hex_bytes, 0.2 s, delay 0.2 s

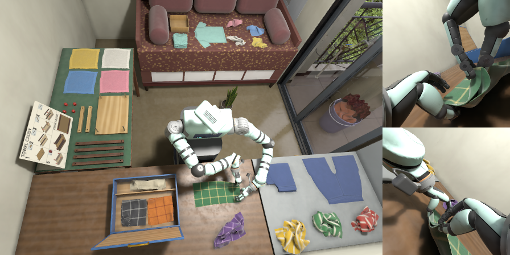R 468 1501 331, 6 97 -25, 22 -26 -94, 0, tips 12 33 105, 20 42 105, 2 40 106. L 476 1553 260, -63 77 -11, 40 45 79, 44, tips 13 -11 104, 18 -68 105, 3 -68 105. Base. Camera 1580, 8 89 45, 100 -9 0

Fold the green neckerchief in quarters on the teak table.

800800800800800800FFF8008008008008008008008008007FA8048008008008007B07FF7E3801801826800800820800800800800
